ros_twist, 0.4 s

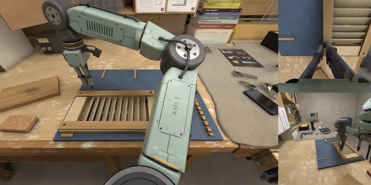R 642 220 116, 0 -1 -100, -100 0 0, 7. Base. Head 0 44. Camera 238 0 433, 72 0 -69, 0 -100 0

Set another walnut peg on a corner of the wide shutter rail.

twist: {linear: {x: -0.023, y: 0.121, z: -0.018}, angular: {x: 0.00, y: 0.00, z: 0.00}}
gripper: {position: 0.000}
cmd_vel: {linear: {x: 0.000, y: 0.000}, angular: {z: 0.000}}
head: {pan: 0.00, tilt: 0.00}
